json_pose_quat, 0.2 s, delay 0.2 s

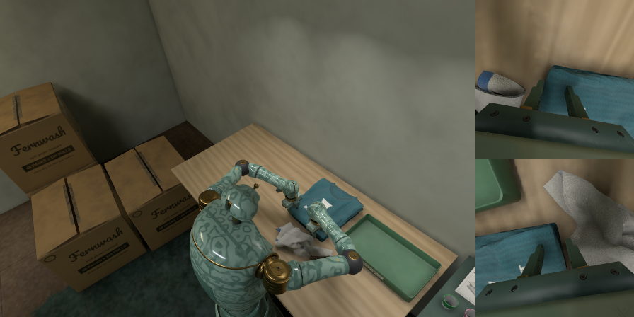R 490 -98 58, 10 0 -100, -100 1 -10, 42. L 503 96 56, 10 1 -99, 99 -1 10, 42. Base. Camera -208 -652 1428, 36 65 -67, 79 -59 -14
{"right": {"position": [0.490, -0.098, 0.058], "rotation": [0.035, -0.702, 0.711, -0.033], "gripper": 0.042}, "left": {"position": [0.503, 0.096, 0.056], "rotation": [0.031, 0.710, 0.702, 0.039], "gripper": 0.042}, "base": [0.000, 0.000, 0.000]}

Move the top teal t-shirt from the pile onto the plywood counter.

{"right": {"position": [0.490, -0.099, 0.048], "rotation": [0.031, -0.702, 0.711, -0.032]}, "left": {"position": [0.504, 0.095, 0.045], "rotation": [0.030, 0.710, 0.702, 0.035]}}
